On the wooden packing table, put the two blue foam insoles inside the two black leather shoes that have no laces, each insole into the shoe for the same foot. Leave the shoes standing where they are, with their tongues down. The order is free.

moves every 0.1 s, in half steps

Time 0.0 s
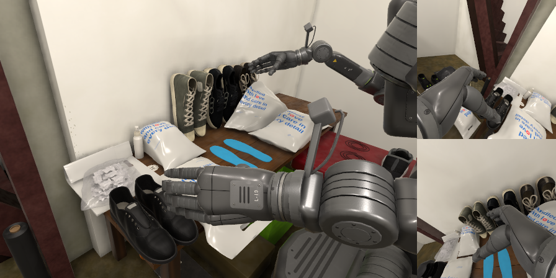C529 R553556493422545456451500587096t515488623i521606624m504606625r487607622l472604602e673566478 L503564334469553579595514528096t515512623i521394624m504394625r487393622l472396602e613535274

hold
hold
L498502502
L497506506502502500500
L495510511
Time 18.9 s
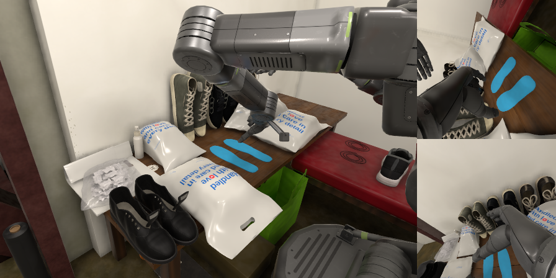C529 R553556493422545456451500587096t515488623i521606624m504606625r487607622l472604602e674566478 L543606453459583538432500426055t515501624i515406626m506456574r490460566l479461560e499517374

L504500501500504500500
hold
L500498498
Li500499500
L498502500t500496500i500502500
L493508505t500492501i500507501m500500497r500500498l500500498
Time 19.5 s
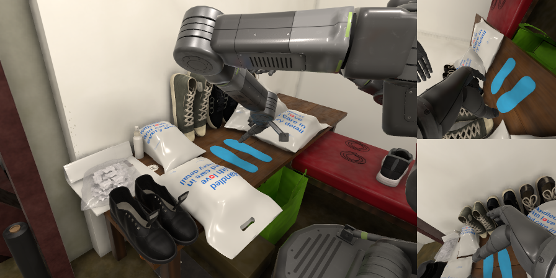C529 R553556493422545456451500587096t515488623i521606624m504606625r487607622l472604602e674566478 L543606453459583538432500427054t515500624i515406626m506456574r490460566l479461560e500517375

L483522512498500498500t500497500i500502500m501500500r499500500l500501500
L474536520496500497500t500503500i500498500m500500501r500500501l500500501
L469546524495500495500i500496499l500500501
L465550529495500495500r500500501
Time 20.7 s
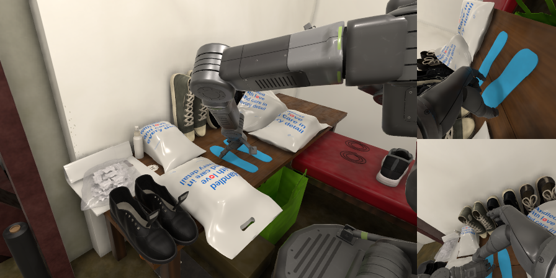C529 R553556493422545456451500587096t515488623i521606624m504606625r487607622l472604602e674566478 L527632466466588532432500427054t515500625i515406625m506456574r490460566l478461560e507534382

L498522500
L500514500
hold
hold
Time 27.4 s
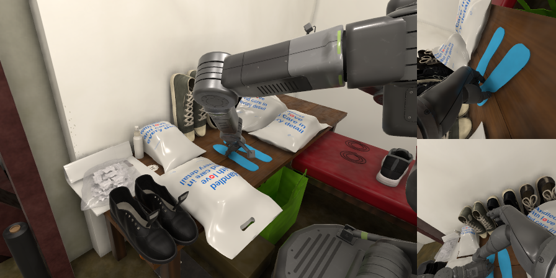C529 R553556493422545456451500587096t515488623i521606624m504606625r487607622l472604602e674566478 L527635466466588532432500427002t514456625i515421625m506456574r490460566l478461560e508537381

L502502498t501499499i500502500
Lt502495498i501507500m500500498r500500499l501500499
Lt502489496i501513499m500500497r500500497l501500497
Lt502488496i501514498m500500497
Lm500500497r500500497
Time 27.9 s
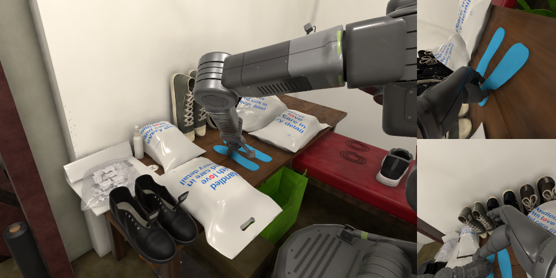C529 R553556493422545456451500587096t515488623i521606624m504606625r487607622l472604602e674566478 L527635467466588532432500427000t515449622i515428625m506456572r490460564l479461557e508537381

Lm500500497r500500497l501500497
Lm500500497
Lm500500497r500500497
Lm500500497r500500497l500500498
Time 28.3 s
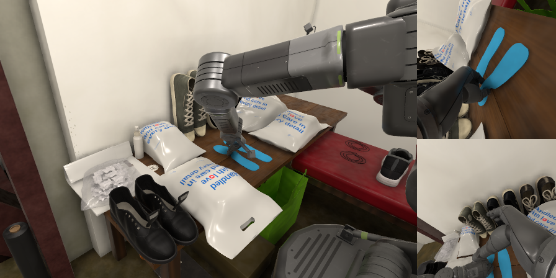C529 R553556493422545456451500587096t515488623i521606624m504606625r487607622l472604602e674566478 L527635467466588532432500427000t515448622i515428625m506456569r490460561l479461555e508537381

Lm500500497l500500498
Lm500500497r500499497
Li502508499m500500497l500499498
Lm500500497
Lm500500497r499499499
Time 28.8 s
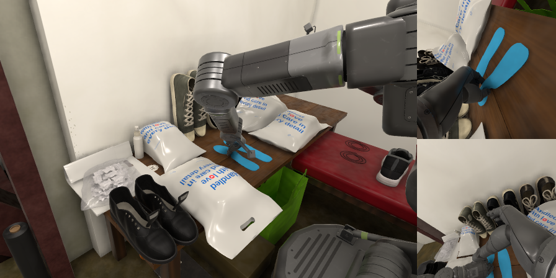C529 R553556493422545456451500587096t515488623i521606624m504606625r487607622l472604602e674566478 L527635467466588532432500427000t515448622i515429625m506456565r490459557l479460552e508537381

Lt501494498m500499498l500499499
Lr500499499
Lr500498499
Ll500499500
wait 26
L499500496
hold
L499498496
L499496496
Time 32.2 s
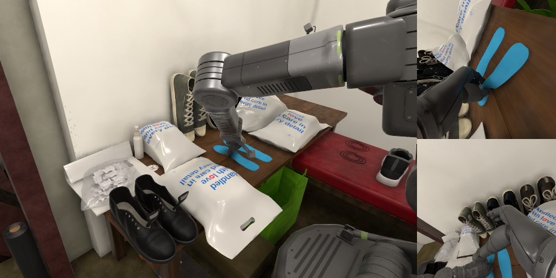C529 R553556493422545456451500587096t515488623i521606624m504606625r487607622l472604602e674566478 L527635467466588532432500427000t515448623i515429625m506454563r490457556l478458551e508537381

L499492496
L500482498
L500468498t500497499i500504499
L499448496500498500500t499500500i500501500m500501501r500500501l501500501
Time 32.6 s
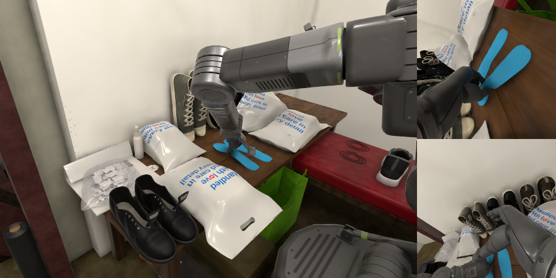C529 R553556493422545456451500587096t515488623i521606624m504606625r487607622l472604602e674566478 L527631466465588532432500427000t516449623i516429625m506454563r490457556l478458551e507534381

L499430492500494500500m500501502r500501502l501501502
R500498498 L496408488500490500500t500498500i500503500e480412503
L494394483500484500500m500501502r500501502e482396498
L493384481500482500500t500496499i500504500
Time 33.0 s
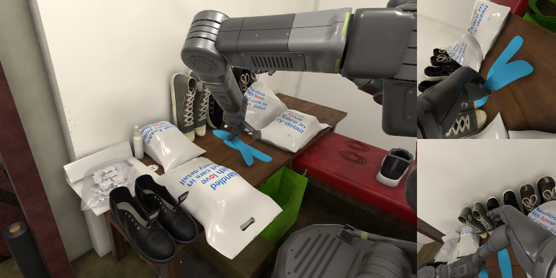C529 R553556493422545456451500587096t515488623i521606624m504606625r487607622l472604602e674566478 L526613464463588530438500422000t515451624i515430625m506455565r490458558l479459553e503519381

L493384479500480500500t500494498i500505499
L489392477500478498500t501493498i501506499m500501500r500499499
L483404478499472494500t501492497i501507498m500500499r500499498l500499499
L473426475501464490500t501490496i501508498m500500498e484456458
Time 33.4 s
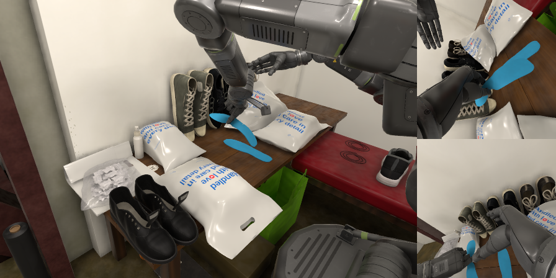C529 R553556493422545456451500587096t515488623i521606624m504606625r487607622l472604602e674566478 L523594460461589523451501413000t516451624i516431625m506455565r490458558l478459552e501500377

L464446472500458488500t500494498i500504499e479492450
L456466470502452484500t500497499i500502500m500501500
L452472470502450484500m500501502r500500501l500501501
L451478468502448482500r500501502
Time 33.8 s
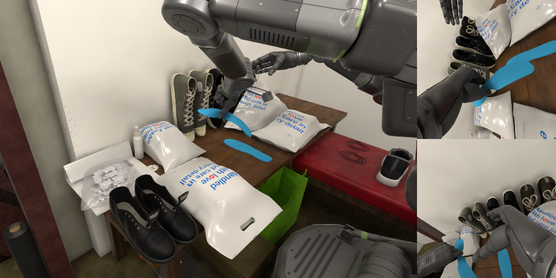C529 R553556493422545456451500587096t515488623i521606624m504606625r487607622l472604602e674566478 L515587454465593513481506402000t515451624i515430625m506456565r490458558l478459552e497500367

L451476468502446482500l501501502
L449478468502446482500m500500502
L450476470502448484500e494496471
L449478468502448484500e494494471
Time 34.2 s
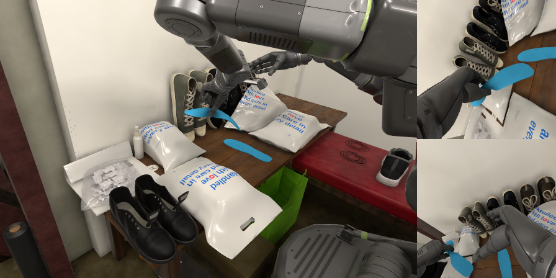C529 R553556493422545456451500587096t515488623i521606624m504606625r487607622l472604602e674566478 L506583448474596503517507402000t515451624i515430625m506456566r490458559l479459554e495500359

L451476468504448483500e497492474
L449478466504446481500
L449476468504448481500
L449476468502446482500
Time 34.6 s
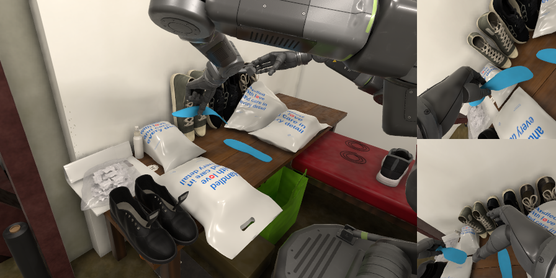C529 R553556493422545456451500587096t515488623i521606624m504606625r487607622l472604602e674566478 L497580441486599498551505414000t515451624i515430625m506456566r490458559l479459554e494498353

L449478468502448484500
L451484466504448487500e497498478
L453492464509448489500e497504478
L455502462511448494500e497512478
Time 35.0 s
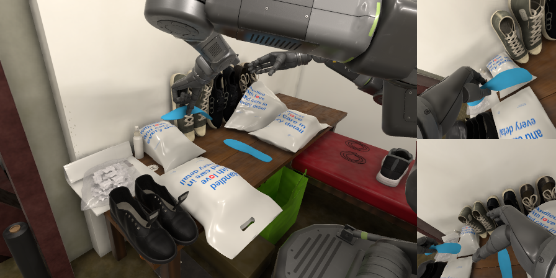C529 R553556493422545456451500587096t515488623i521606624m504606625r487607622l472604602e674566478 L488577435496600499577502437000t515451624i515430625m506456566r490458559l479459554e494498349

L453506462516446498500e497518478
L455512462516446500500e495522480
L457514461516446500500e496524484
L457514461516446502500e496524486
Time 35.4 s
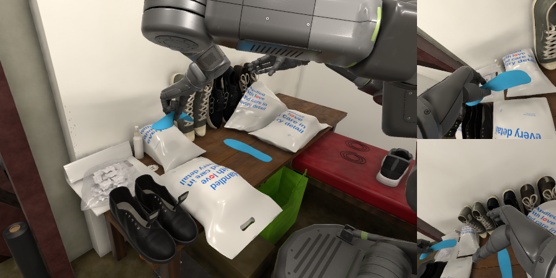C529 R553556493422545456451500587096t515488623i521606624m504606625r487607622l472604602e674567478 L479580428496600508595507468000t515451624i515430625m506456566r490458559l479459554e493502344

L457510461516446502500e498520488
L457512461516446502500e499522490
L459514461516446502500e499522492
L459514461516448502500e499520494
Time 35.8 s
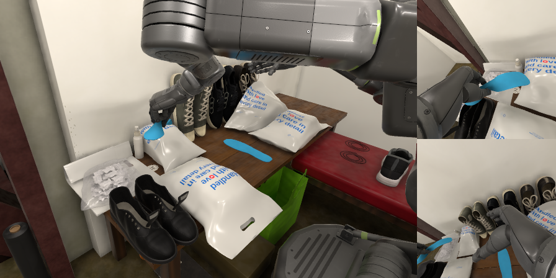C529 R553556493422545456451500587096t515488623i521606624m504606625r487607622l472604602e674566478 L470583421490598516599509504000t515451624i515430625m506456566r490458559l479459554e493506342

L459514461516448502500e499518496
L459514461516448500500
L459514463516446500500
L459514463516446500500
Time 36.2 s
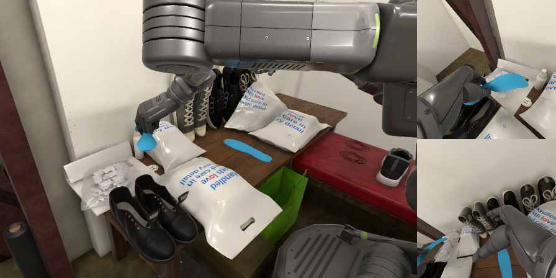C529 R553556493422545456451500587096t515488623i521606624m504606625r487607622l472604602e674566478 L462586414483596523592507539000t515451624i515430625m506456566r490458559l479459554e492510341

L457512463516446502500
L459512463516448502500e501514504
L463510467514454502500
L473508475510464501500
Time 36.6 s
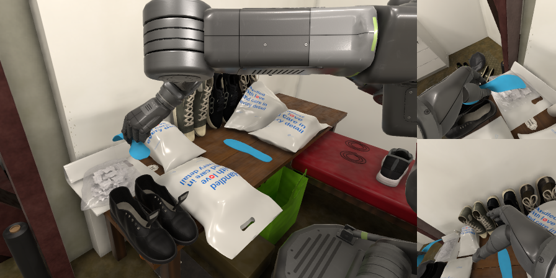C529 R553556493422545456451500587096t515488623i521606624m504606625r487607622l472604602e674566478 L454588408474593526574502567000t515450624i515430625m506456566r490458559l479459554e493513341

L482506482506474501500
hold
L497498496502496500500
hold
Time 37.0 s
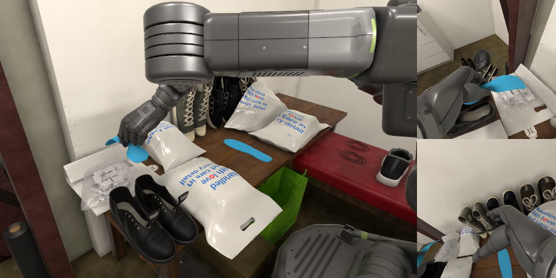C529 R553556493422545456451500587096t515488623i521606624m504606625r487607622l472604602e674566478 L452589406473593525568500573000t515451624i515430625m506456566r490458559l479459554e493515341

hold
hold
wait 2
L506502499507500507500
L510508499512498515500
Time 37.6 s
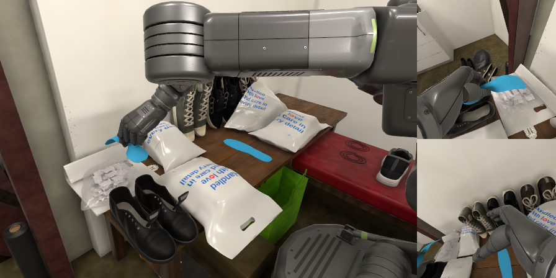C529 R553556493422545456451500587096t515488623i521606624m504606625r487607622l472604602e674566478 L452589406471592527568500573000t515451624i515430625m506456566r490458559l479459554e493515341

L516516496521498521500
L518522496526498529500e505542475
L518524496528498531500e510564466
L518524498528498531500i500504499e521596459
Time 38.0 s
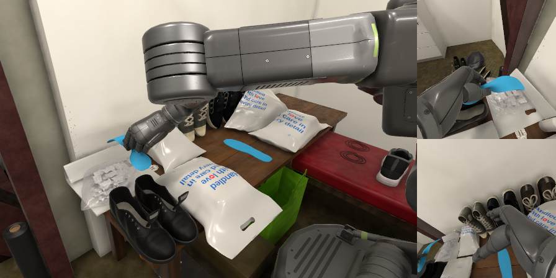C529 R553556493422545456451500587096t515488623i521606624m504606625r487607622l472604602e674566478 L454593406457581539567500574000t515450624i515430625m506456566r490458559l479459554e494522336

L516522498530498530500i500503499e536620449
L518524496531498532500t500496498i500504499e551636447
L513526492526498531500t500494498i500505499m501500500r500500499l500500499e561630456
L513530492522498525500t501493498i501507499m500500498r500499498e566616465
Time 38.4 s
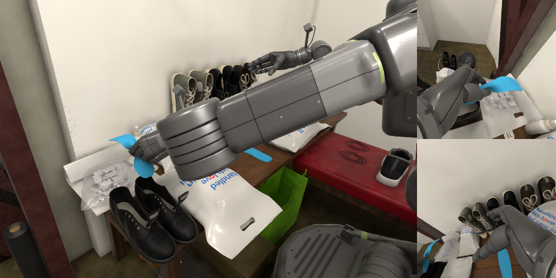C529 R553556493422545456451500587096t515488623i521606624m504606625r487607622l472604602e674566478 L456597407442563552566500575000t515450624i515430625m506456566r490458559l479459554e502545327

L509536493517498520500t501492497i501508498l500499498e562596478
L509540493512498513500t501491496i501509498m500500497r499499498e555576487
L507542493507500507500t501492497i501507499e546558494
L507538493503500504500t500496499i500503500e538544497
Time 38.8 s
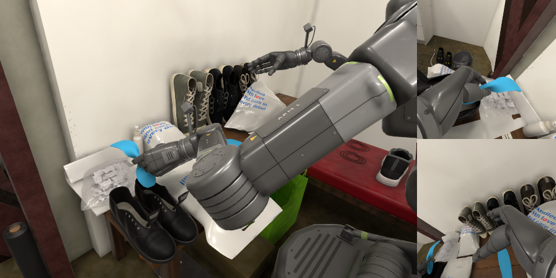C529 R553556493422545456451500587096t515488623i521606624m504606625r487607622l472604602e674566478 L458604405436553556566500576000t515450624i515431625m506455564r490457557l478458552e512560324

L507536495t500497499i500502500m500500501r500500501e532536500
L507534495498500498500l500501501e531532502
L505530495m500501502r500501502e527528503
L504522497498500498500m500501502l501501502e522522501
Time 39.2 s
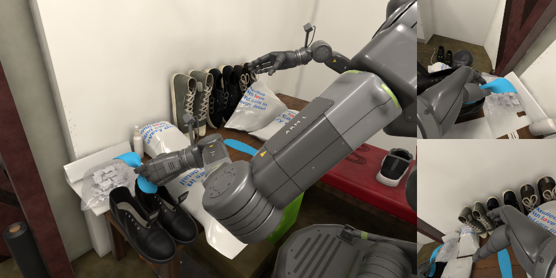C529 R553556493422545456451500587096t515488623i521606624m504606625r487607622l472604602e674566478 L459611405436553556566500575000t515451624i515430625m506455565r490458558l478459552e518567323

L504514497e514514502
L502504498e506508501
hold
hold
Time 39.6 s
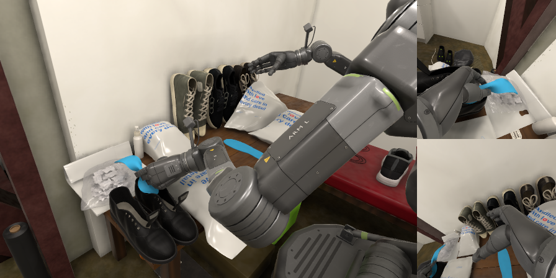C529 R553556493422545456451500587096t515488623i521606624m504606625r487607622l472604602e674566478 L459613404436554555566500575000t515451624i515430625m506456566r490458559l479460554e520569324

hold
hold
hold
L502496500495500493500m500500501e502502502
L502492500488500485500
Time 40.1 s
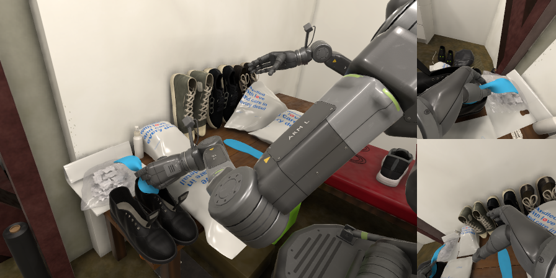C529 R553556493422545456451500587096t515488623i521606624m504606625r487607622l472604602e674566478 L459613404438557554566500575000t515451624i515430625m506456566r490458559l479460554e520569324

L502488498480500474500
L499488496474500469500
L501488496471500465500
L505492495469500466500
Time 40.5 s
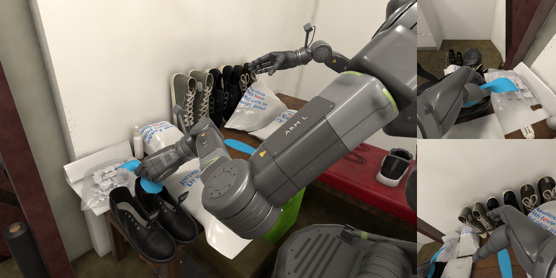C529 R553556493422545456451500587096t515488623i521606624m504606625r487607622l472604602e674566478 L460612403451576543566499576000t516451624i515430625m506456566r490458559l479460554e517567326

L505494495469500466500
L505496495469500464500
L505498495469500464500e479484539
L505498495469500466500
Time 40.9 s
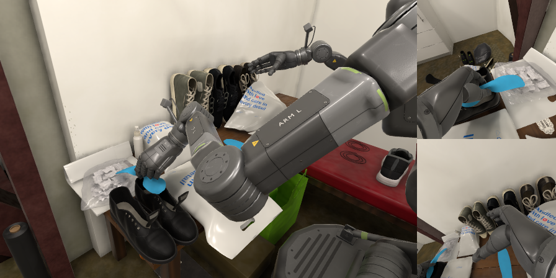C529 R553556493422545456451500587096t515488623i521606624m504606625r487607622l472604602e674566478 L462613402471592526565499576000t516451624i515430625m506456566r490458559l479460554e514564332

L505500493469500466500
L507502493469500466500
L507504495469500466500
L505504495469500466500
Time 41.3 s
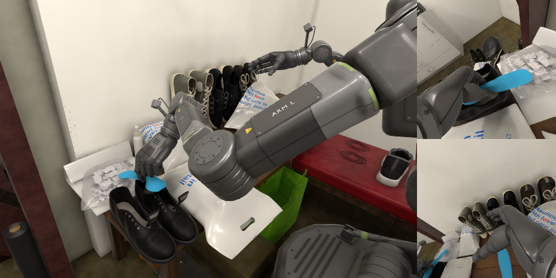C529 R553556493422545456451500587096t515488623i521606624m504606625r487607622l472604602e674566478 L463614400493600506565500576000t516451624i515430625m506456566r490458559l479460554e511562341

L505506495469500464500
L505506493469500464500
L507508493469500466500
L507508493471500467500
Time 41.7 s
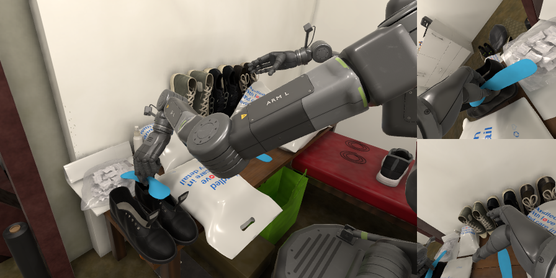C529 R553556493422545456451500587096t515488623i521606624m504606625r487607622l472604602e674566478 L465616398517598486565500576000t516450624i515430625m506456566r490458559l479460554e510559352

L505506495476500473500
L503502496481500478500
hold
L502500498
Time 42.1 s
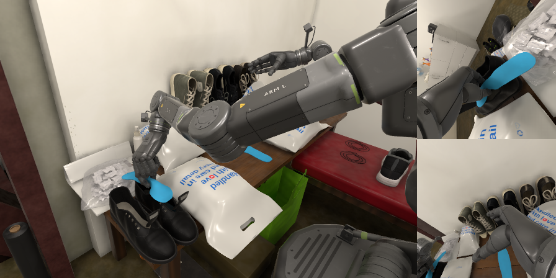C529 R553556493422545456451500587096t515488623i521606624m504606625r487607622l472604602e674566478 L466616397529593476565499576000t516450624i515430625m506456566r490458559l479460554e510556361

L502500498500500500500
hold
hold
Lt500493497i501507498
L500498498500502500500t501488495i502512497m500500499r500499499l500499499
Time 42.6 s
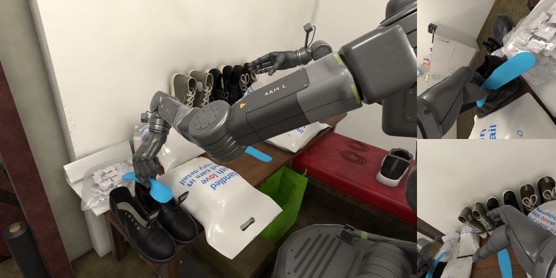C529 R553556493422545456451500587096t515488623i521606624m504606625r487607622l472604602e674566478 L466616397529593476565499576000t516450624i515431625m506456566r490458559l479460554e510556361

Li502512497m500500498r500499498l500499498
hold
Lm500499498r500499498
Ll500500499
hold
Lr500500499
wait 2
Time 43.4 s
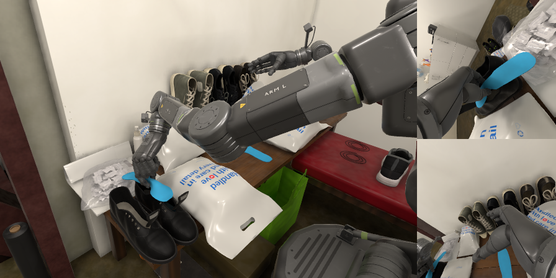C529 R553556493422545456451500587096t515488623i521606624m504606625r487607622l472604602e674566478 L466616397529593475566499575000t516449623i515431625m506454564r490457556l478459551e510556361

L500490500505500507500
L498482502510500515500e492500471
L497468506520500526500l500499500e490502453
L495460509526500531500
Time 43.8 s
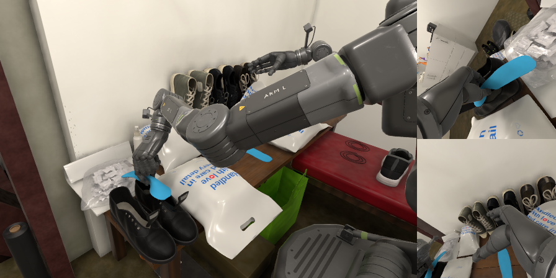C529 R553556493422545456451500587096t515488623i521606624m504606625r487607622l472604602e674566478 L466614398521596481566501575000t516449623i515431625m506454564r490457556l478459551e509557356

L493458509531500534500
L495464507531500534500t501487495i502513497
L495468507531500536500t500489495i501511497
L497472504531500536500
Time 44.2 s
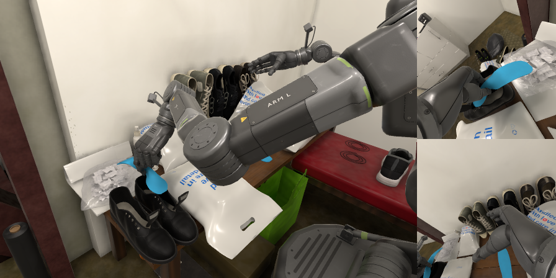C529 R553556493422545456451500587096t515488623i521606624m504606625r487607622l472604602e674566478 L464608400501600498566501575000t516449623i516431625m506454564r490457556l478458551e509559345

L495474505533500536500
L497476504533500534500t501489496e507506449
L497478504533500534500e508504453
L498482502531500534500e510506452
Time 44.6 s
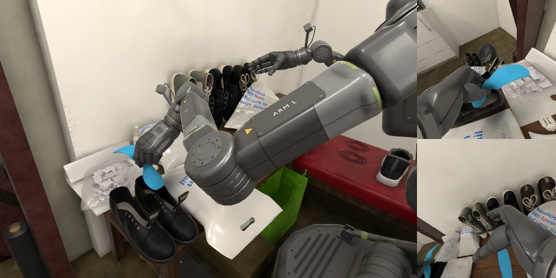C529 R553556493422545456451500587096t515488623i521606624m504606625r487607622l472604602e674566478 L462603402475594522566500575000t516449623i515432625m506454563r490457556l478458551e510560335

L500486500529500535500e514510456
L502492498529500533500e515510460
L504506497522500525500
L505522495514500516500
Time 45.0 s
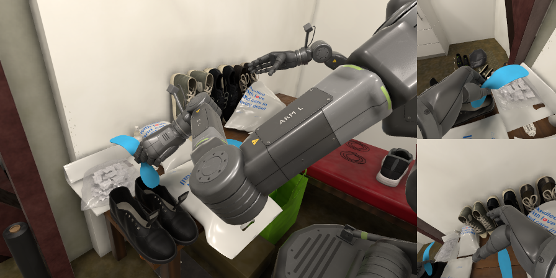C529 R553556493422545456451500587096t515488623i521606624m504606625r487607622l472604602e674566478 L461601403456582537566501575000t516449623i515431625m506454563r490457556l478458551e513562327

L505534495
L507538493
L509538491497500496500
L509536489493500493500
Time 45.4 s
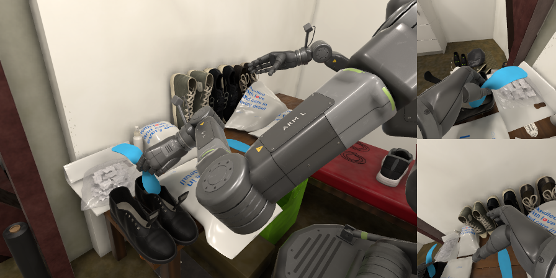C529 R553556493422545456451500587096t515488623i521606624m504606625r487607622l472604602e674566478 L462608402454580539566500576000t516449624i515432625m506454563r490457556l478458551e515564326

L507530489493500493500
L505522491495500495500
L505510495
hold
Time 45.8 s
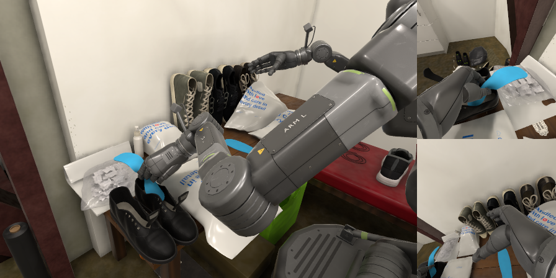C529 R553556493422545456451500587096t515488623i521606624m504606625r487607622l472604602e674566478 L463613400457583537566501575000t516449624i515432625m506454563r490457556l478458551e516565326

L502498500
hold
hold
L502502498495500495500
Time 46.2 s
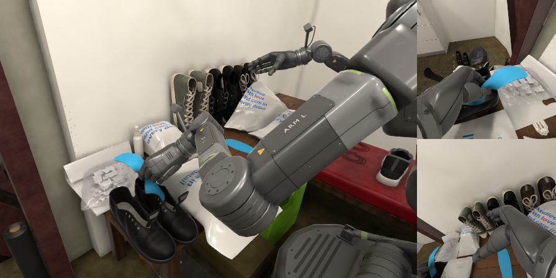C529 R553556493422545456451500587096t515488623i521606624m504606625r487607622l472604602e674566478 L463613400458583536566500575000t516449624i515432625m506454563r490457556l478458551e516565326

L505508493490502489500
L509514491483502482500
L510518487478504475500e488492516
L512518486474504471500e485490522
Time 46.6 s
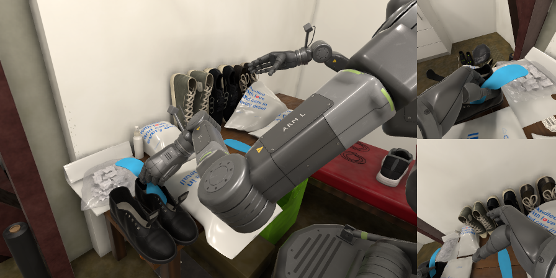C529 R553556493422545456451500587096t515488623i521606624m504606625r487607622l472604602e674566478 L465616399467590529567500575000t516449624i515432625m506454563r490457556l478458551e515565328

L514514484471504467500e485490526
L518510483469502468500e488492532
L518506482469502468500
L516502484474500473500
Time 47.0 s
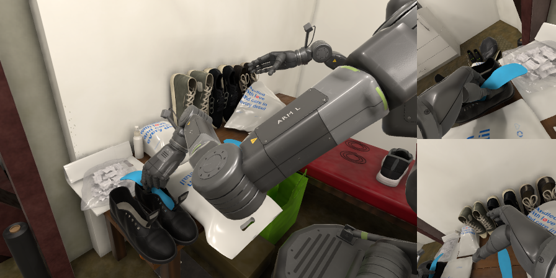C529 R553556493422545456451500587096t515488623i521606624m504606625r487607622l472604602e674566478 L468619395488599511568500573000t516449624i515432625m506454563r490457556l478458551e513563333

L513500488481500480500
L509498493490500489500
hold
hold
